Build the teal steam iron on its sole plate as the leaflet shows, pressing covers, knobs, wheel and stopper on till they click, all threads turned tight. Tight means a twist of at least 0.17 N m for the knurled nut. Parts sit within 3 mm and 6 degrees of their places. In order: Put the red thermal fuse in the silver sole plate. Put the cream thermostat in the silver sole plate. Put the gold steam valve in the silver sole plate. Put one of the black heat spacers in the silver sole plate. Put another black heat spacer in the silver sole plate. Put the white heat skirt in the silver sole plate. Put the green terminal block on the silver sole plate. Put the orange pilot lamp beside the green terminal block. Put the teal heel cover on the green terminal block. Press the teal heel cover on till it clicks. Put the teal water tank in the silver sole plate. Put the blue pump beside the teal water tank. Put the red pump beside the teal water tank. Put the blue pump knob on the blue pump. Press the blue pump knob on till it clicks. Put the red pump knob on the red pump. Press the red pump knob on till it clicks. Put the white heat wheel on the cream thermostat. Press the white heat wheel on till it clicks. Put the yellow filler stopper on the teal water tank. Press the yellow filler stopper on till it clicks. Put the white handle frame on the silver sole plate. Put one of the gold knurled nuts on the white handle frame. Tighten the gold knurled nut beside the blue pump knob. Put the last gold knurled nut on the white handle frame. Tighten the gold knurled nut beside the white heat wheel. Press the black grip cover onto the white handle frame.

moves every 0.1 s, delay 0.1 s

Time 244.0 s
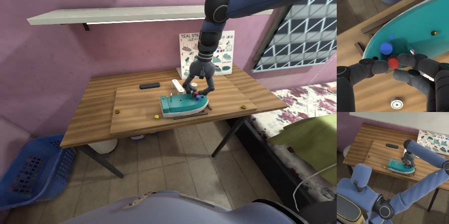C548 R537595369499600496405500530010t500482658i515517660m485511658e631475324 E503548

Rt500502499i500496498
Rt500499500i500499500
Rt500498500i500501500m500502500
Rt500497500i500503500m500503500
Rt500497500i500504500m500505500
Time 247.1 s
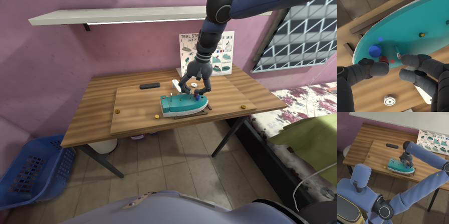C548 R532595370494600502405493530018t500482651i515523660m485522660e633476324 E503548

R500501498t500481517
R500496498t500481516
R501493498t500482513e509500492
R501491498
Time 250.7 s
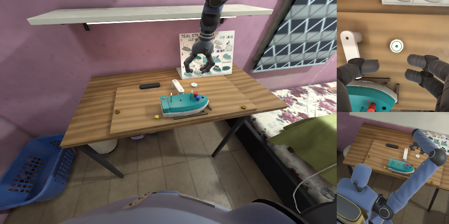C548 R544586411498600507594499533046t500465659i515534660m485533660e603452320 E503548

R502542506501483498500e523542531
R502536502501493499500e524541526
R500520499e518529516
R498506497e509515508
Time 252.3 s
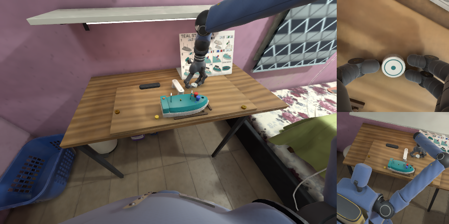C548 R544614413501600500585500553046t500465659i515533660m485533660e615483340 E503548

Rt500501500i500499500m500499500
Rt500504499i500496499m500496499
Rt500507498i500494498m500493498
Rt500509497i500492498m500492498
Ri500493499m500493499
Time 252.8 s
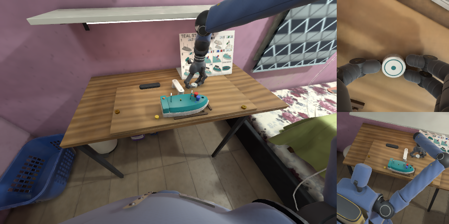C548 R544614413501600500584500554039t500469658i515530659m485530659e615483340 E503548

R499496499t500506498i500494499m500494499
R499493500
R499489500t500504499i500497499m500496499
R499486499i500497500
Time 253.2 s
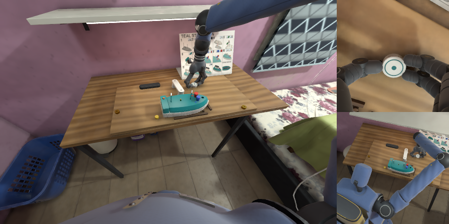C548 R544613414501600500584500554033t500472657i515527659m485527659e615482340 E503548

R499489499m500495499
Ri500495499m500494499
hold
hold
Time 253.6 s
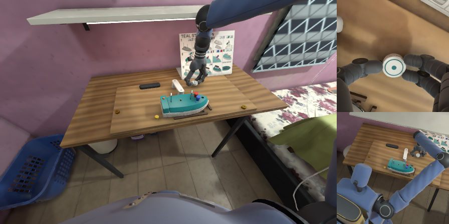C548 R544610414500600500584500554033t500471658i515527659m485527660e615481339 E503548

R499484499502500500500
R499469498505500501500
R499452497508500502500t500506499m500494498
R499445497509500502500t500505499m500495498
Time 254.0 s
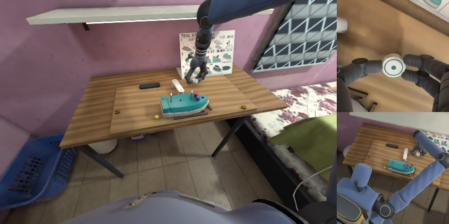C548 R544604413500600503584498554033t500471658i515526659m485526660e617478336 E503548

R498448496508502501500e511478475
R495460492506505501500e507483481
R489476481502511502500e505490488
R483487470498519502500
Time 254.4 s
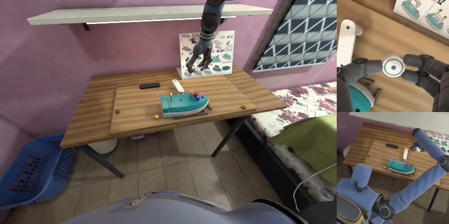C548 R543582411498599515587494549033t500471658i515526659m485526660e623468324 E503548

R476495457495527502500t500506498m500494497
R471498448494533502500i500495498
R469499443493536502500t500508497i500494498m500493497e493500504
R469500443493537501500m500492497e490499506
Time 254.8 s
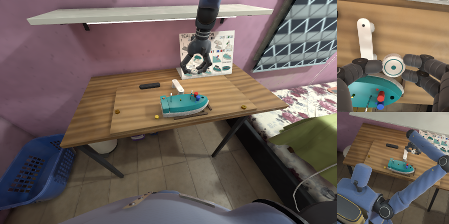C548 R533581393500599510600499509033t500471658i515526659m485526660e621467324 E503548

R469500444493536500500i500493498e489499507
R470500445493535500500t500508497e488500508
R474501451494531500500e489502508
R479504461495526499500
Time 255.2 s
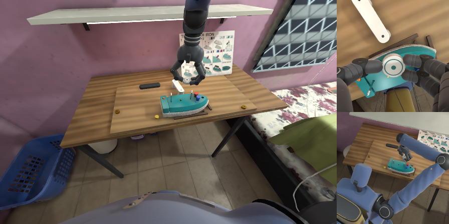C548 R522581372502600503593499464032t500471658i515526660m485526660e617465326 E503548

R485516474496517499500
R491526485497509500500
R496527493498504500500
R499521497t500506498i500496498m500494497
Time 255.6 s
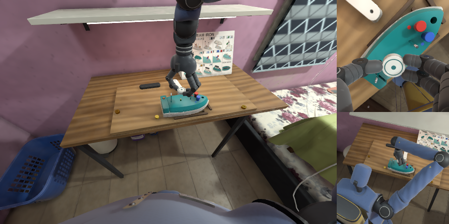C548 R516589360504600498580496440032t500471658i515526660m485526660e613470332 E503548

R499511498
hold
Ri500495498
hold
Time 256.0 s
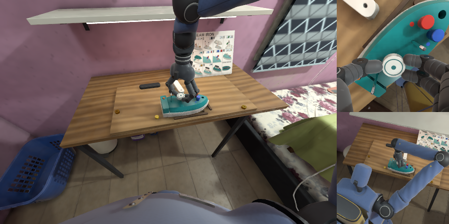C548 R516593360504600497579495439033t500471658i515526659m485526660e613472334 E503548

R499500500
R499503500501500501500e503502500
R500506500
R500504499
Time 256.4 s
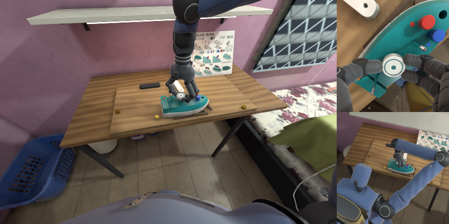C548 R516594360503600497579496439033t500471658i515526659m485526660e613472334 E503548

hold
R499499499
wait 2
R499500499
R499502499499500500500
R499505499
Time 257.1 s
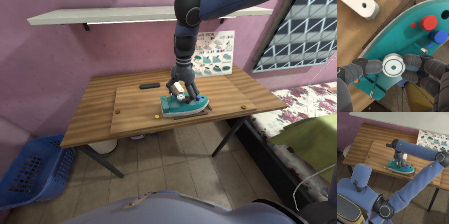C548 R516595360503600498579496439033t500471658i515526659m485526660e614473334 E503548

R499506499
R499504499
hold
hold
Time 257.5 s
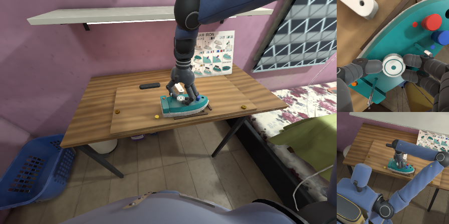C548 R516598360503600497579496439033t500471658i515526659m485526660e613475336 E503548

Rt500504499i500496499m500495498
Rt500501500i500499500m500498500
Rt500499500i500501500m500501500
Rt500498500i500502500m500502500
Rt500497500i500503500m500504500
Rt500497500i500503500
Ri500503500m500503500
hold
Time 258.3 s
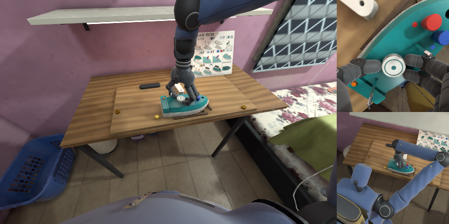C548 R516598360503600497579496439040t500467658i515530660m485530660e613475336 E503548

hold
Ri500501500m500501500
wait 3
R500490499
R502482497500500499500
R507481492499500497500
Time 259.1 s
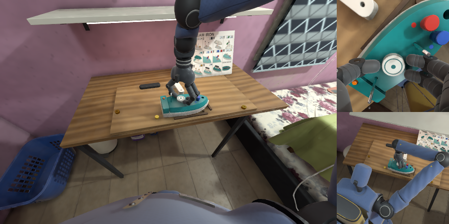C548 R516596360503600497579496439043t500466658i515532660m485532660e614474335 E503548

R512487489498500495500
R512495490497500495500
R509503492e499499499
R504512495499500498500e499504504
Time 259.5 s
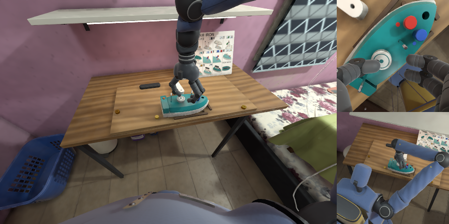C548 R521592356508599494579490439043t500466658i515532660m485532660e614470332 E503548

R501517497e499509508
R499517499e499511509
R500518498
R501518498t500497506
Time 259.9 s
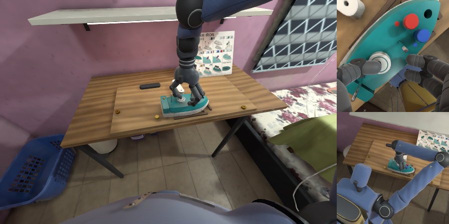C548 R521596356508600495579491439040t500470652i515532660m485532660e614472334 E503548

R503517497t500495508
R503517497t500494510
R503515496t500493511
R503509496t500492512
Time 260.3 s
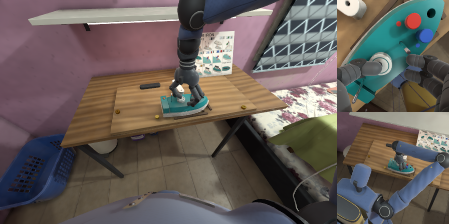C548 R521597357506600497579493439039t500470651i515532660m485532660e616473334 E503548

R503502496t500491513
R502496497t500491513
R501492498t500491512
R499490498
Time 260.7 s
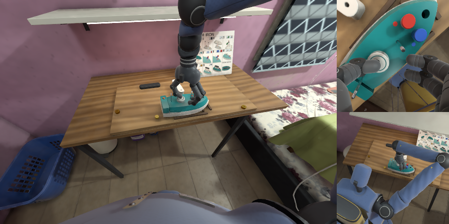C548 R522593356507600495579491439043t500466660i515532660m485532660e616472332 E503548

R498490499
R499494499t500496502e496494498
R499497499t500503496
Rt500506493
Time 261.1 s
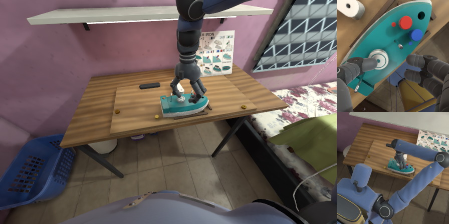C548 R522591356509599494579489439050t500460667i515532660m485532660e614469331 E503548

Rt500505493
R499496499t500504496i500496500m500496500
R497485498500501500500t500510498i500495500m500495500e499489492
R491473496501505500500t500507499i500495500m500495500e492473481
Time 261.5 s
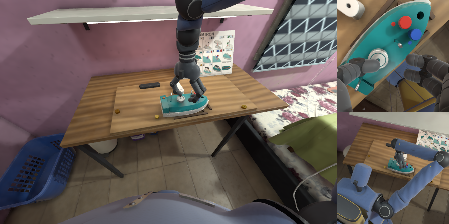C548 R521588355509599494579489439038t500469659i515529660m485529660e613467329 E503548

R474470490502514501500i500495500m500495500e484474484
R457475484503524502500t500502500i500496500m500496500e479486497
R446486481504530502500e474497511
R443497480504533503500t500500499m500498499e470503518
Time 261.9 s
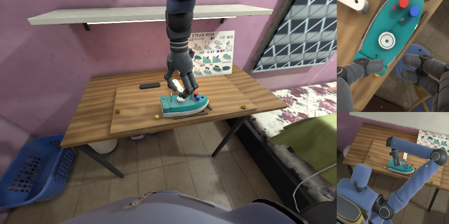C548 R506578351506600497557494418028t500474659i515524660m485524660e603458327 E503548

R447513480503531504500t500501500m500499500
R455527482503526504500t500502498i500497499m500497499
R472541489501516503500t500501500i500500501m500500501
R487548495500507502500e486529528
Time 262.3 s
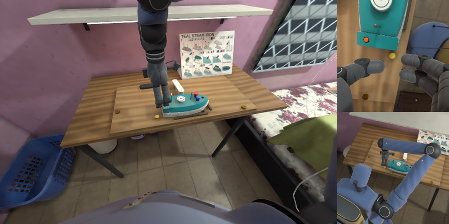C548 R488589344502600500523499403025t500475658i515522660m485522660e590465338 E503548

R498541499500502501500i500501501
R500528498m500501500
R500514498
R499504499
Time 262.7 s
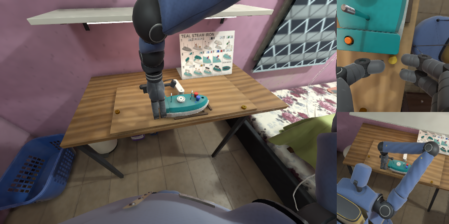C548 R488602343501600500522499402026t500475658i515523661m485524660e587472344 E503548

hold
hold
R499507499
R499515499
R499520500
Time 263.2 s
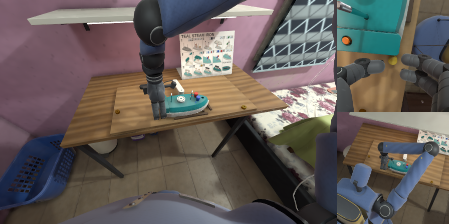C548 R487603344501600500522499402026t500475658i515523661m485524660e587473345 E503548

R499519500
R499517499e497510507
R499512499501500500500
R499506499
